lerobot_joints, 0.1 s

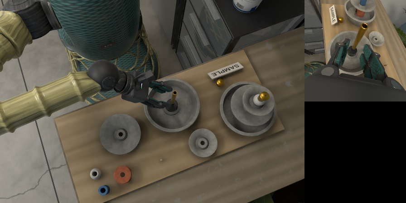R joints 117 38 83 140 78 45 50, 484 115 943, 29 66 -70, 91 -41 0, 40. Torso joints 426. Camera 707 4 1800, -25 8 -97, 33 94 0
{"j1.pos": 117.4, "j2.pos": 37.8, "j3.pos": 83.3, "j4.pos": 139.8, "j5.pos": 78.3, "j6.pos": 44.9, "j7.pos": 49.8, "grip.pos": 36, "t1.pos": 426.4}

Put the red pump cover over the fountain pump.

{"j1.pos": 120.8, "j2.pos": 39.4, "j3.pos": 82.8, "j4.pos": 139.9, "j5.pos": 87.5, "j6.pos": 51.4, "j7.pos": 48.2, "grip.pos": 40, "t1.pos": 426.5}
